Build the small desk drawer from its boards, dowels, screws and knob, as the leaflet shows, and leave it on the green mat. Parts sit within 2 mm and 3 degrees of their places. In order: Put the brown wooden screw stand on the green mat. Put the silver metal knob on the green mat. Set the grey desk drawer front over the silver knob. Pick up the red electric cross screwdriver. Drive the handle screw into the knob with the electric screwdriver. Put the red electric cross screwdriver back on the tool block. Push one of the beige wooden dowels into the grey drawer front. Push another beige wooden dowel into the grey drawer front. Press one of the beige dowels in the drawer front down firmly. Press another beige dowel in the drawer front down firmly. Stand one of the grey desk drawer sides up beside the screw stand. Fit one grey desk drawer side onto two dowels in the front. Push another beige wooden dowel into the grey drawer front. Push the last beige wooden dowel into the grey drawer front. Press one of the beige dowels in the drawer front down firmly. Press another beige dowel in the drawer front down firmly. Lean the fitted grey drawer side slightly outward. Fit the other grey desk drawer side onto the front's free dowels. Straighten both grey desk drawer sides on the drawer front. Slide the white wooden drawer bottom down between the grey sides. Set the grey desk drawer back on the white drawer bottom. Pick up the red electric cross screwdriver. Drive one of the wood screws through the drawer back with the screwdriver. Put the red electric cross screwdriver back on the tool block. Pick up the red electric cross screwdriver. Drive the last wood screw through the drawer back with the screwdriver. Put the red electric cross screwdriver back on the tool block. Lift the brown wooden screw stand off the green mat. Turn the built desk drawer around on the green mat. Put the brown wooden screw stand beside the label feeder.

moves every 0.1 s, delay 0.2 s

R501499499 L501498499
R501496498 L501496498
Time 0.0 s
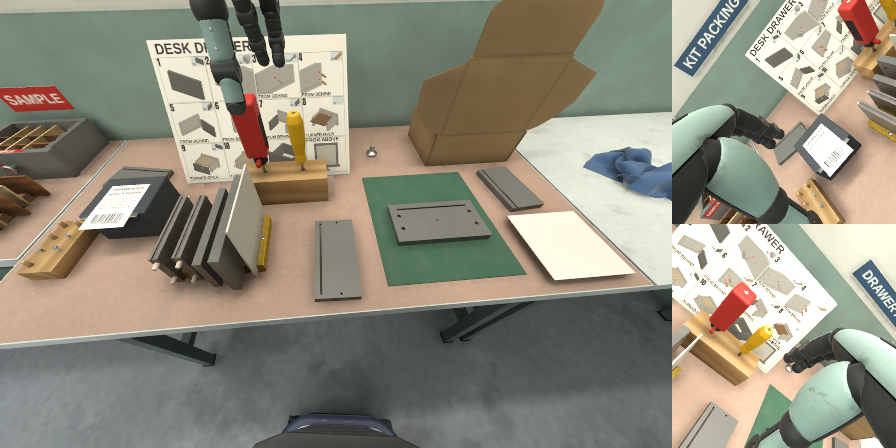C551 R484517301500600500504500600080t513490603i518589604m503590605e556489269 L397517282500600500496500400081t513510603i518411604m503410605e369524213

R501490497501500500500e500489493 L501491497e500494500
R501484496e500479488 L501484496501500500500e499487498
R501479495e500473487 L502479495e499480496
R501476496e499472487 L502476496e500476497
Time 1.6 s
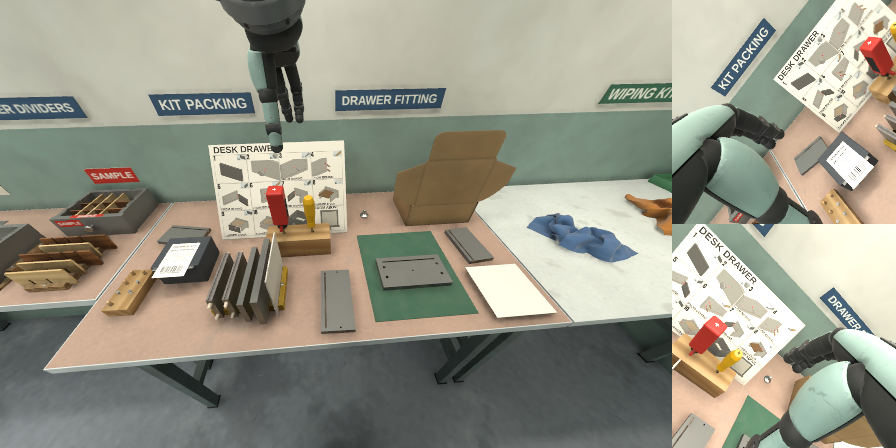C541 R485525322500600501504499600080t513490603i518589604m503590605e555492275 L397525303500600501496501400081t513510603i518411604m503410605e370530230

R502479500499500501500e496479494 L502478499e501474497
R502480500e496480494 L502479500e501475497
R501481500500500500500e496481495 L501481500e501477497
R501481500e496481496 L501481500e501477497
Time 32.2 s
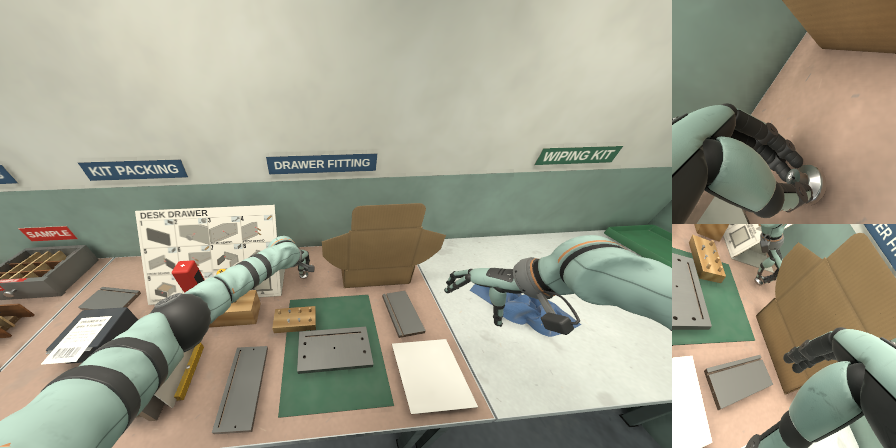C536 R570602318500600500438500578080t513490603i518589604m503590605e633557245 L472653387500600500482500402011t513475605i520451605m506453606e434589301

L500486490e483496499
L501482478501500500500t501494498i499504498m500503498
L503482463m500503498
L504483455500500501500t501493498
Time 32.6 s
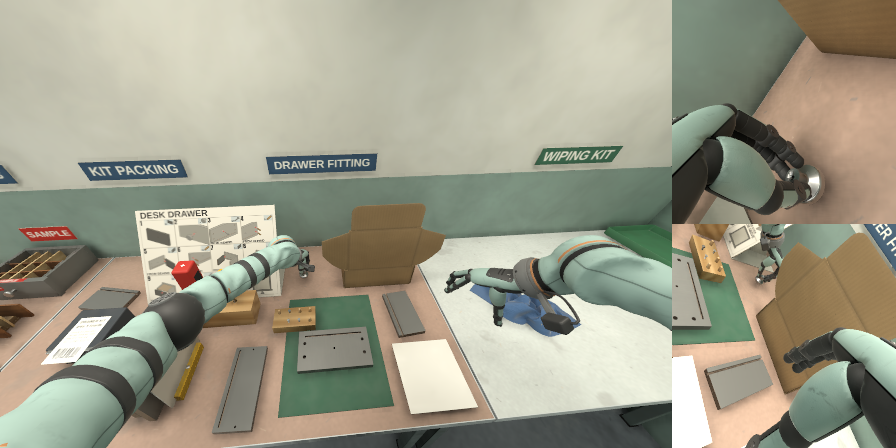C536 R570602318500600500438500578080t513490603i518589604m503590605e633557245 L472650386500600500482500402010t512474605i520451606m505452606e430588301

L504485453500500501500
L508486453
L513486454500500501500
L518486457e494504495
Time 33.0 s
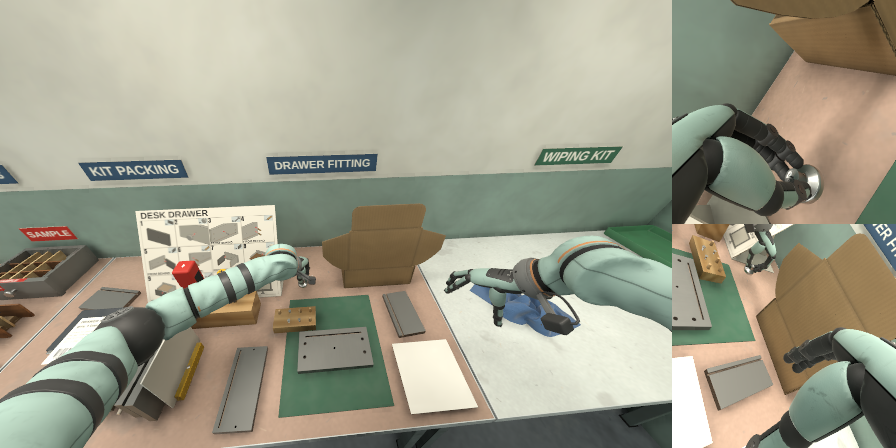C536 R570602318500600500438500578080t513490603i518589604m503590605e634557245 L474644368499600502482501402010t513474605i520451605m505452605e415591295

L523486460500500501500e503504499
L528486461e510506501
L530486462500500501500
L527487466
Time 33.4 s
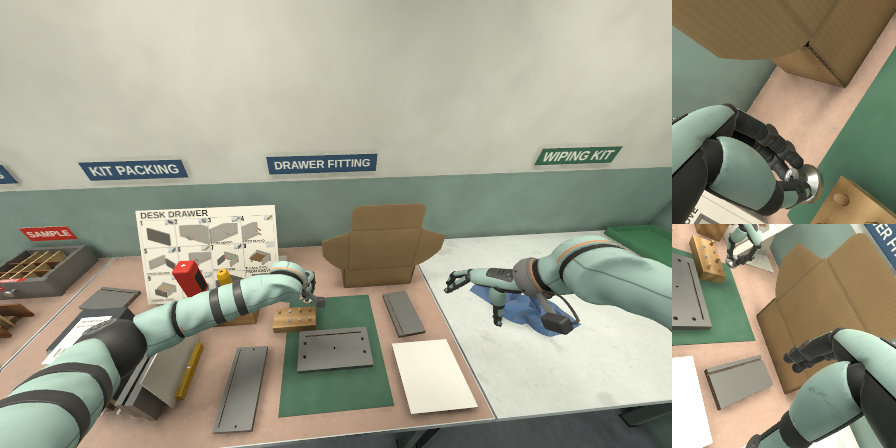C536 R570602318500600500438500578080t513490603i518589604m503590605e633557245 L482638350497600503482502402009t513474605i520451605m505452605e411594292

L522489473500500501500
L514493481
L506496491
hold
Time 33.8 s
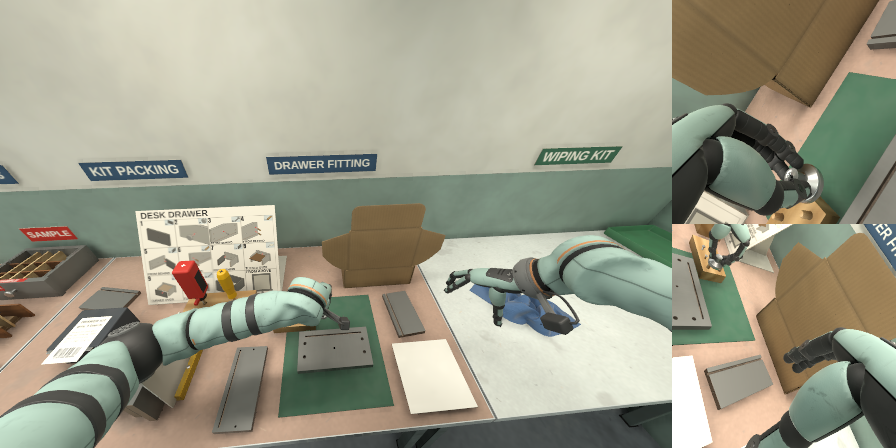C536 R570602318500600500438500578080t513490603i518589604m503590605e633558245 L493633335496600503482503402009t513473605i520452605m505452605e418597293

hold
hold
Lt499494498 B496499502
B485496507
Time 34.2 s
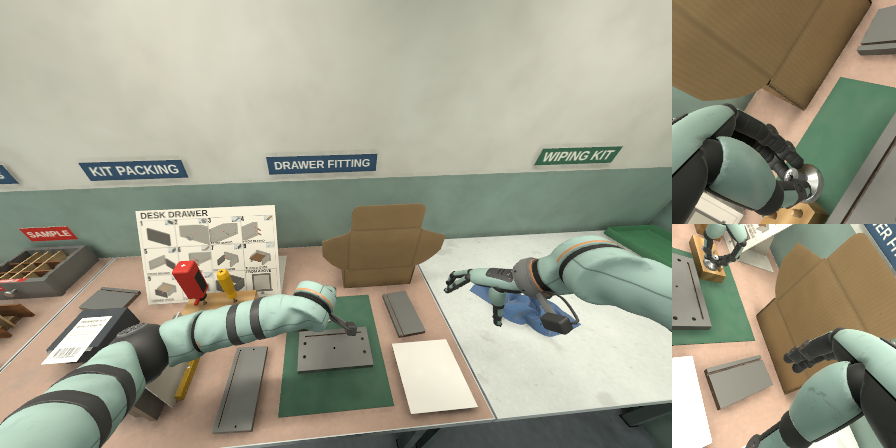C536 R570602318500600500438500578080t513490603i518589604m503590605e633558245 L495632333496600503482502402009t513473605i520452605m505452605e419598293

B471491514
B458488521
B450486524
B448485525
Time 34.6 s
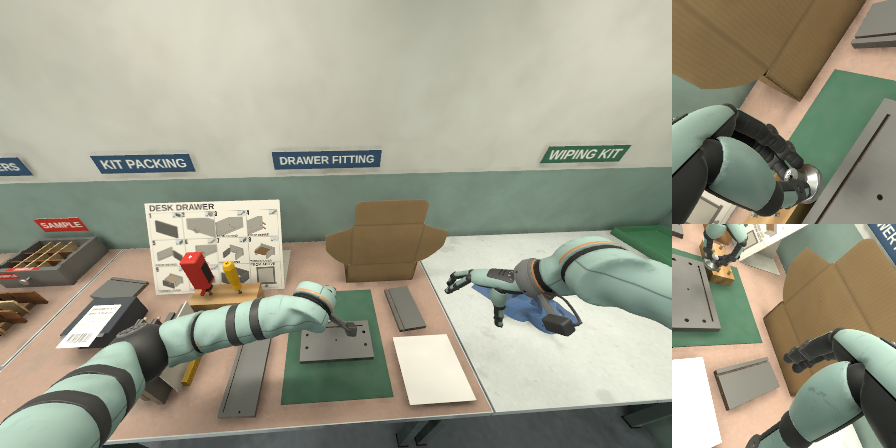C537 R570602316500600499438501578080t513490603i518589604m503590605e634557243 L495633331496600502482502402009t513473604i520452605m505452605e420598292

B453486523
B462489519
B476493512
B491497505
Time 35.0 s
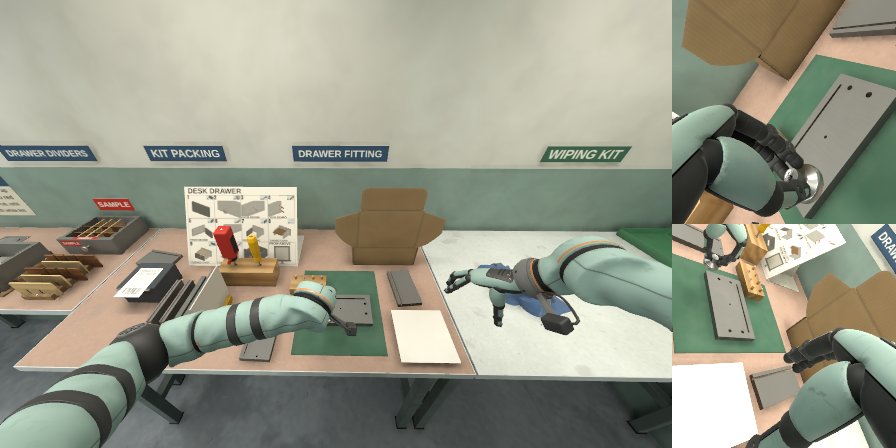C536 R570602319500600501438499578080t513490603i518589604m503590605e633558249 L495632335496600504482503402009t513473604i520452605m505452605e419598298

hold
hold
hold
hold
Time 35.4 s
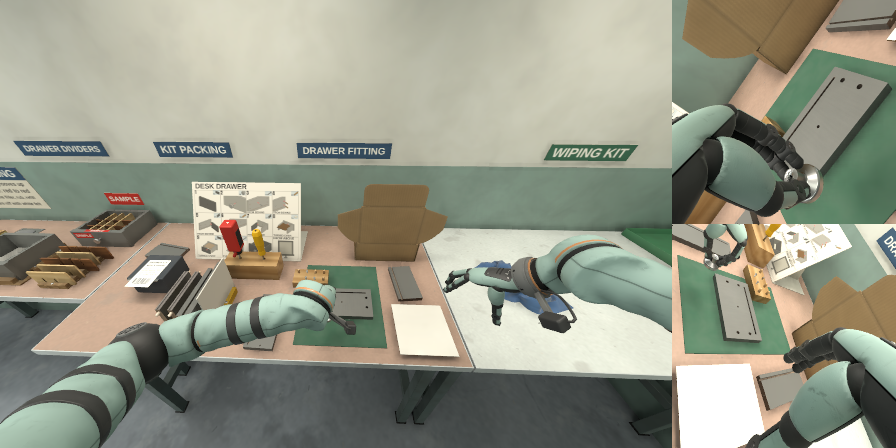C536 R570602319500600500438500578080t513490603i518589604m503590605e633558246 L495633334496600503482502402009t513473604i520452605m505452605e419598293

hold
hold
hold
hold
